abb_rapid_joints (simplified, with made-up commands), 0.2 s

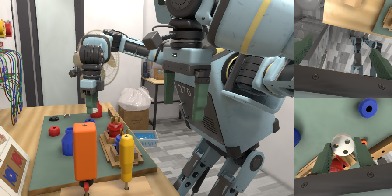R joints 132 27 -107 100 -77 79 -83, 491 -108 123, 0 0 -100, -47 -89 0, 42. L joints 136 71 -83 124 -67 109 -123, 360 332 256, -2 0 -100, 0 -100 0, 110. Torso joints 422. Base. Camera 593 705 383, -37 -90 -25, -93 37 5
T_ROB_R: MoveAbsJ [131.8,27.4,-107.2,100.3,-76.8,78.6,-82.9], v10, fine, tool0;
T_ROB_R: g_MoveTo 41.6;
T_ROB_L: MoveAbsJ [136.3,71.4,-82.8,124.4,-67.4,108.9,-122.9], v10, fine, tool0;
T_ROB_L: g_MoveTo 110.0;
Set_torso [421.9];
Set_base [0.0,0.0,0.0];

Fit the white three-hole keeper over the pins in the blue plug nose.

T_ROB_R: MoveAbsJ [133.2,19.2,-105.3,98.7,-74.3,78.9,-82.1], v400, fine, tool0;
T_ROB_R: g_MoveTo 31.8;
T_ROB_L: MoveAbsJ [136.6,71.4,-82.6,124.3,-67.2,109.1,-122.9], v10, fine, tool0;
Set_torso [420.3];
